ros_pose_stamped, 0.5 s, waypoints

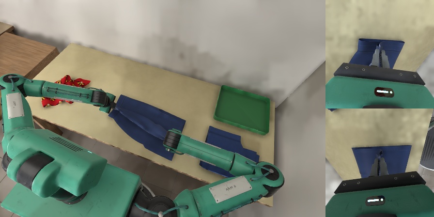R 446 -203 93, 39 0 -92, -92 -1 -39, 5. L 546 229 59, 39 -1 -92, 92 -1 39, 6. Base. Camera 51 -243 1006, 53 16 -84, 34 -94 4
right_pose: {position: {x: 0.4460, y: -0.2035, z: 0.0926}, orientation: {x: -0.695, y: 0.691, z: -0.140, w: 0.139}}
right_gripper: {position: 0.0049}
left_pose: {position: {x: 0.5463, y: 0.2290, z: 0.0593}, orientation: {x: 0.695, y: 0.690, z: 0.139, w: 0.145}}
left_gripper: {position: 0.0056}
base: {forward: 0.0000, left: 0.0000, turn_left: 0.000}

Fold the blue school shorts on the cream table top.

right_pose: {position: {x: 0.4213, y: -0.2027, z: 0.0389}, orientation: {x: -0.687, y: 0.682, z: -0.179, w: 0.176}}
right_gripper: {position: 0.0042}
left_pose: {position: {x: 0.5380, y: 0.2286, z: 0.0376}, orientation: {x: 0.686, y: 0.681, z: 0.179, w: 0.184}}
left_gripper: {position: 0.0051}
